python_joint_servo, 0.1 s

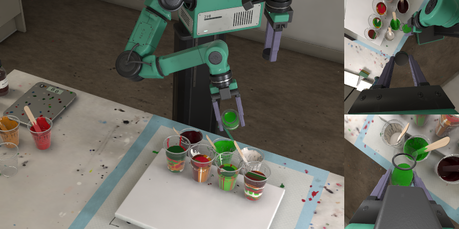R joints 22 41 -46 137 31 -96 80, 428 -106 108, 39 13 -91, -25 -94 -24, 56. L joints 134 -8 -110 49 139 -101 135, 479 -39 396, 0 0 -100, -99 16 0, 39. Torso joints 704. Camera 1638 -747 1264, -72 26 -64, 33 94 2
right.servo_j([0.388, 0.715, -0.797, 2.383, 0.537, -1.677, 1.395])
right.gripper.move(0.056)
left.servo_j([2.338, -0.131, -1.917, 0.861, 2.422, -1.769, 2.354])
left.gripper.move(0.039)
torso.move(0.704)

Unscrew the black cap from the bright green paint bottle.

right.servo_j([0.375, 0.719, -0.727, 2.363, 0.662, -1.683, 1.377])
right.gripper.move(0.046)
left.servo_j([2.339, -0.129, -1.918, 0.864, 2.423, -1.768, 2.355])
left.gripper.move(0.030)
